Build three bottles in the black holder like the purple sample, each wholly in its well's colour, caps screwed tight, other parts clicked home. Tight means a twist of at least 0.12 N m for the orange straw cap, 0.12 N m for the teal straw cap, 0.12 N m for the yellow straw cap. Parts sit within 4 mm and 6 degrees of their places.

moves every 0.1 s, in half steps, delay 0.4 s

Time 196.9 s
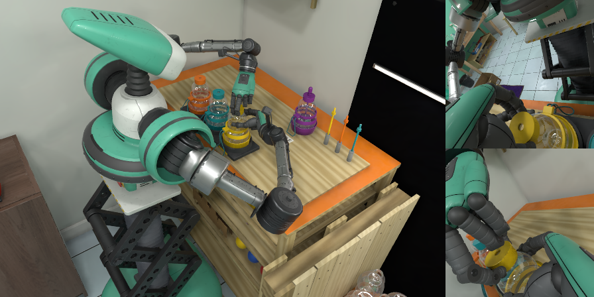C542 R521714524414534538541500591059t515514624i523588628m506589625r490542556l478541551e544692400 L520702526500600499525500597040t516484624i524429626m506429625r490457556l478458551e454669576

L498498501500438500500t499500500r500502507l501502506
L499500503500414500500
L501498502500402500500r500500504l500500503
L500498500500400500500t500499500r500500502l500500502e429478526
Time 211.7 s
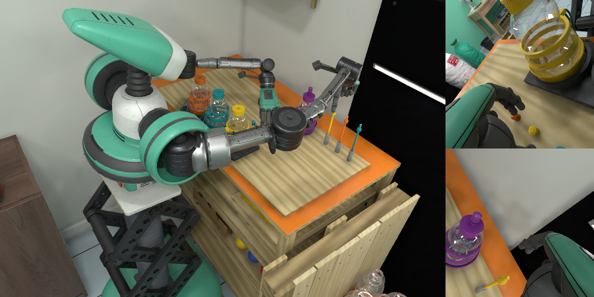C542 R612695531500600500541500591096t515490623i524604625m506604625r490540566l479539559e550660445 L547734550500600500491500600054t515488624i524418625m506418625r490460566l478461559e468678563

R499546498t500514501i500487500m500488500
R501548497t500512500i500489500m500488500
R502538499t500513500i500489500m500488500
R500530500t500513500i500488500m500488500
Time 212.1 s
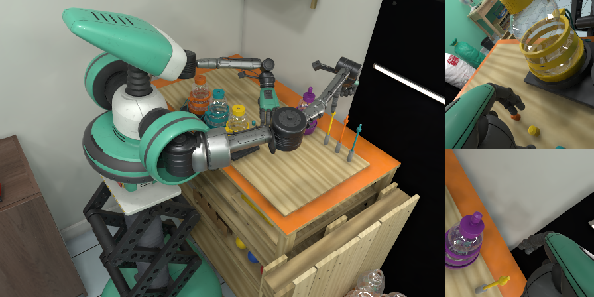C542 R611696531500600501541499591094t515492624i523601625m506603625r490540566l479539559e550660444 L547734550500600500491500600054t515488624i524418625m506418625r490460566l478461559e468678563

R498518501t500511500i500489500m500488500
Rt500509500i500488500m500488500
Rt500508500i500495500m500489500
Rt500503500i500495500m500495500
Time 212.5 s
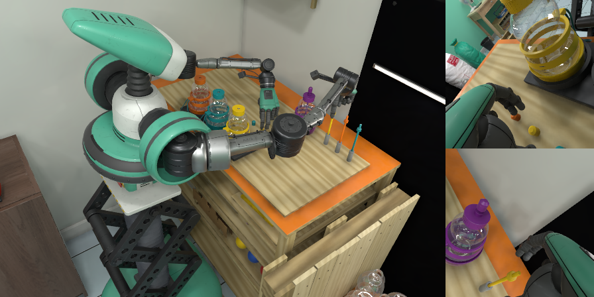C542 R612705531500600500541500591059t515511625i523584626m506586625r490540566l479539559e551665443 L547734550500600500491500600054t515488624i524418625m506418625r490460566l478461559e468678563

R499500498i500499500m500499500
Rt501508498i500494499m500496499l500500499
Rt500502500i500498500m500498500l501500500
R500498500t501509498i500495499m500495499l500500499
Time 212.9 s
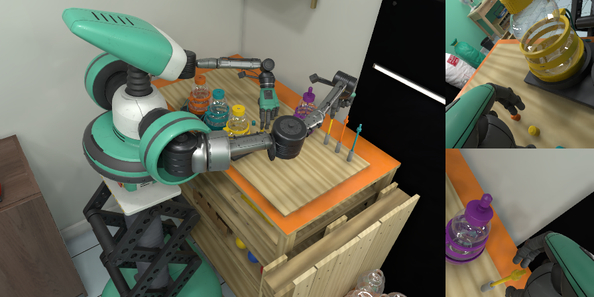C542 R611708531500600500541499591032t515523625i523570626m506571625r490540566l479539559e551666443 L547734550500600500491500600054t515488624i524418625m506418625r490460566l478461559e468678563

Rt500498500i500501500m500501500l500500501
hold
Rt499495501
hold
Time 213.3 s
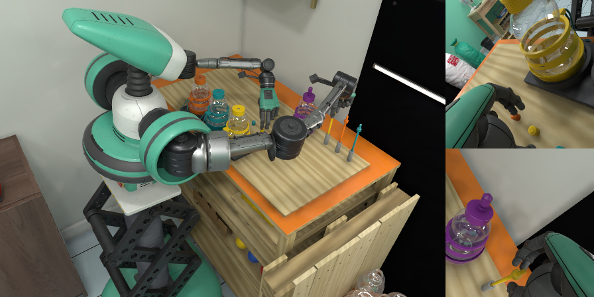C542 R611708531500600501541499591023t515528624i523566625m506567625r490540565l478539559e551666443 L547734550500600500491500600054t515488624i524418625m506418625r490460566l478461559e468678563

hold
hold
hold
hold
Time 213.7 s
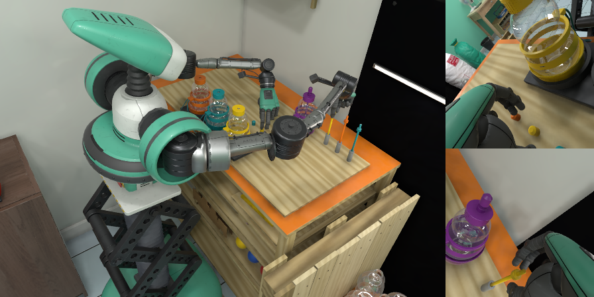C542 R611708531500600500541499591026t515526624i523567625m506568625r490540566l478539560e551666443 L547734550500600500491500600054t515488624i524418625m506418625r490460566l478461559e468678563

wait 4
Rt500505500i500496500m500496500
hold
Rt500505500i500496500m500496500
Rt500504500i500496500m500496500
Rt500504500i500496500m500496500
Rt500504500i500496500m500495500
Rt500504500i500496500m500495500
Rt500499500i501500500m500498500
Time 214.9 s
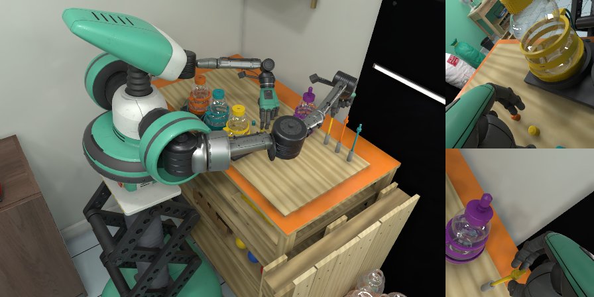C542 R611708531500600500541499591016t515531624i524562625m506563625r490540566l478539560e551666443 L547734550500600500491500600054t515488624i524418625m506418625r490460566l478461559e468678563

Rt500505498i500499499m500499499l500500499
Rt501511497i499497499m500497498r500500498l501500497
Rt501510497i499496499r500500497
Rr500500497l501501497
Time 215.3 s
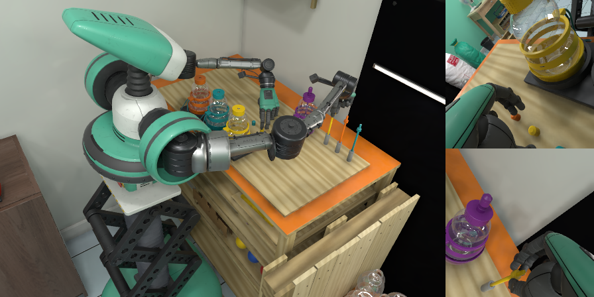C542 R611707531500600501541499591010t515534625i524559626m506559626r490540566l478539560e551666443 L547734550500600500491500600054t515488624i524418625m506418625r490460566l478461559e468678563

Ri499495498m499495498r500500497l501500497
Rr500500497l500500498
Rr500500497l500500498
Rt500509497m500496498r500500497l500500498
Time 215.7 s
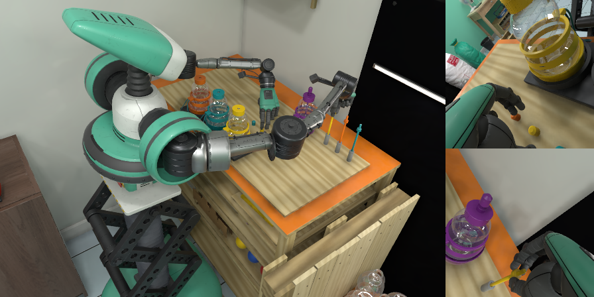C542 R611708531500600500541499591008t515536624i524559625m507559625r490540563l479539557e551666443 L547734550500600500491500600054t515488624i524418625m506418625r490460566l478461559e468678563

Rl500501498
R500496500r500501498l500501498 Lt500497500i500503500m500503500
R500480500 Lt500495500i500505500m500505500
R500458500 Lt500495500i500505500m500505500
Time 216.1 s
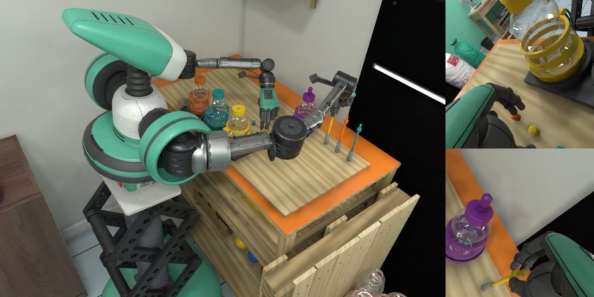C542 R611708531500600501541499591008t515535624i524558625m506559625r490540560l479540554e551666443 L547734550500600500491500600054t515488624i524418625m506418625r490460566l478461559e468678563

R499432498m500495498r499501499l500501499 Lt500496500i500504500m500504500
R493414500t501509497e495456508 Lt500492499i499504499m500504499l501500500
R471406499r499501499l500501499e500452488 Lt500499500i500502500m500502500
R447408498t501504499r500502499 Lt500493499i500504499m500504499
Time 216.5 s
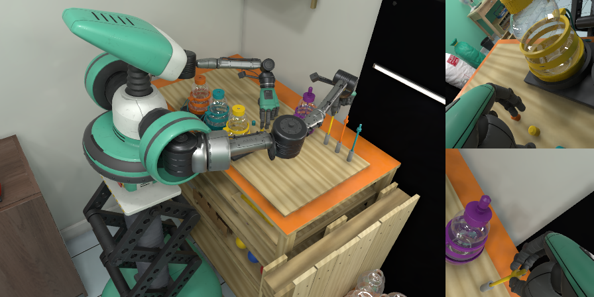C542 R612705531500600500541499591007t515536624i524558625m506559625r491541557l479540552e551666443 L547734550500600500491500600047t515484624i524422625m506422625r490460566l478461559e468678563

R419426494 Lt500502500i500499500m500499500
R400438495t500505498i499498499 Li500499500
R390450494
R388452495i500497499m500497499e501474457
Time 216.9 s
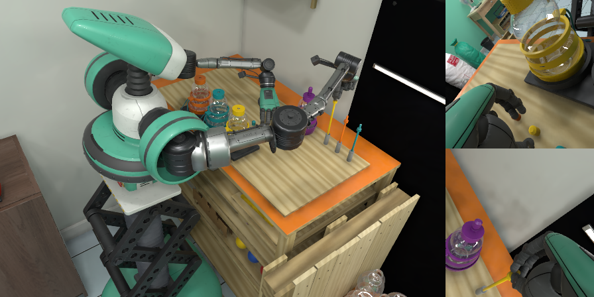C542 R610691531500600501541499591000t516542622i523555624m506555623r490542556l478542551e550658443 L547734550500600500491500600037t515479624i524426625m506426625r490460566l479461559e468678563

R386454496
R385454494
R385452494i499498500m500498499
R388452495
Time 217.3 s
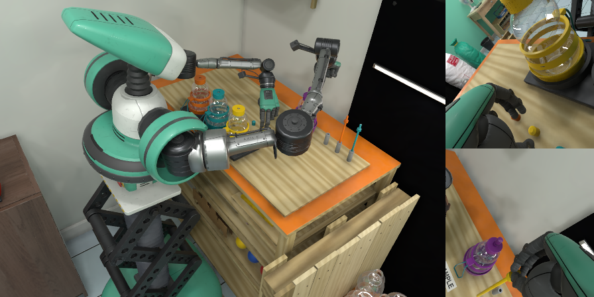C542 R588676530501600501542499591000t516543621i523555624m506556624r490543556l478542551e552653432 L547734550500600500491500600039t515480624i524426625m506425625r490460566l479461559e468678562

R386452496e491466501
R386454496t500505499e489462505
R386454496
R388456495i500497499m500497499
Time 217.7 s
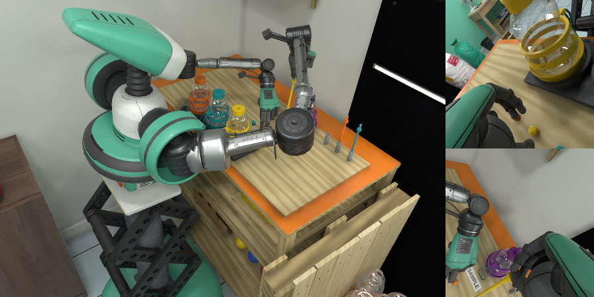C542 R566667529501600501542499591000t516543621i523554624m506555624r490543556l478542551e551648426 L547734550500600500491500600040t515480624i524426625m506425625r490460566l479461559e468678563

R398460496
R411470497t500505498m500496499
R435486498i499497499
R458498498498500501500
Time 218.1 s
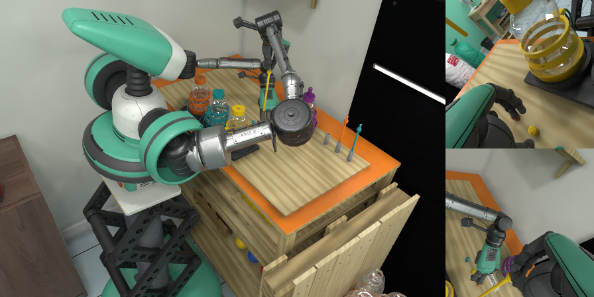C542 R543658528501600501542499591000t516544622i523554624m506555624r490543556l478542551e549641427 L547734550500600500491500600040t515480624i524426625m506425625r490460566l479461559e468678563

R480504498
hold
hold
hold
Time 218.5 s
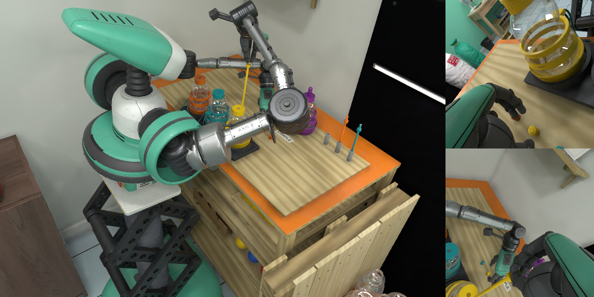C542 R527653527501600501542499591000t516544622i523554624m506555624r490543556l478542551e547636431 L547734550500600500491500600040t515480624i524426625m506425625r490460566l479461559e468678563

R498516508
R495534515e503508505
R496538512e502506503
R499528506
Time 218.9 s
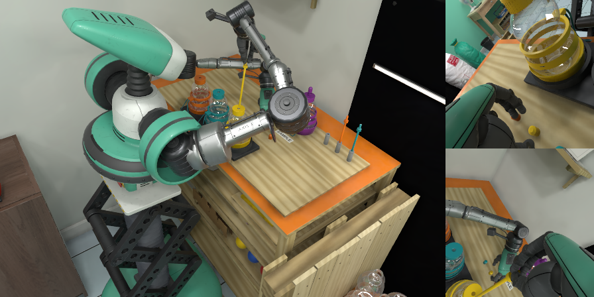C542 R525654527500600500542499591000t516544622i523554624m506555624r490543556l478542551e547636431 L547734550500600500491500600040t515480624i524426625m506425625r490460566l479461559e468678563

R500518500
hold
hold
R498512497
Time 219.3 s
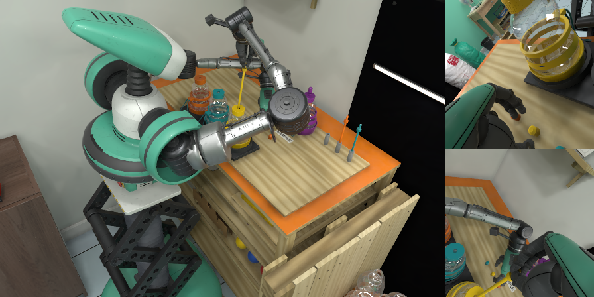C542 R525659529500600501542499591000t516545621i523553624m506554624r490543556l478542551e547637432 L547734551500600500491500600040t515480624i524426625m506425625r490460566l479461559e468678563

R497516495
R497520495
R500524496
R501528497
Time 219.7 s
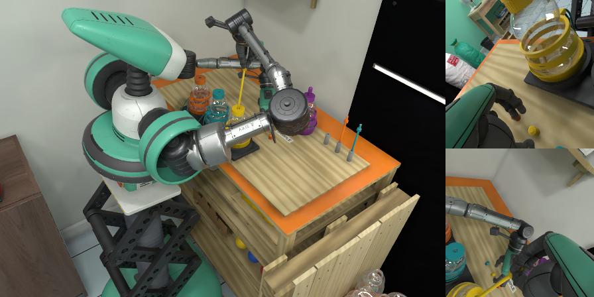C542 R525660530500600501542499591000t515546621i523553624m506553623r490543556l478542551e547637432 L547734550500600500491500600040t515480624i524426625m506425625r490460566l479461559e468678563

R502522499
R500506500t500501500i500499500m500499500l500500501
Rt500502500r500500501
Rt499492503i501503501m500502501r500499503l501499503
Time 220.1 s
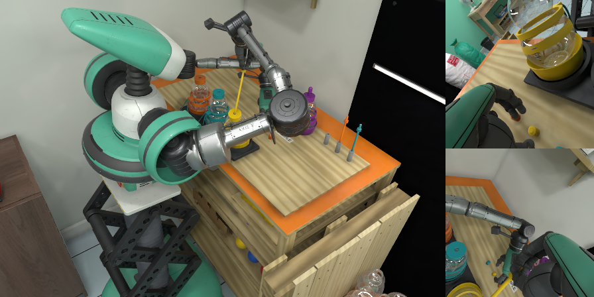C542 R524662529500600501542499591000t516546621i523553624m506553623r490543556l478542551e548638432 L547734550500600500491500600040t515480624i524426625m506425625r490460566l479461559e468678563

Rt500497503i500498501m500498501r500497510l501497508
Ri500497501
Rt500502500i500496500m500496500
Rt500505498i499497499m500498499r500500501
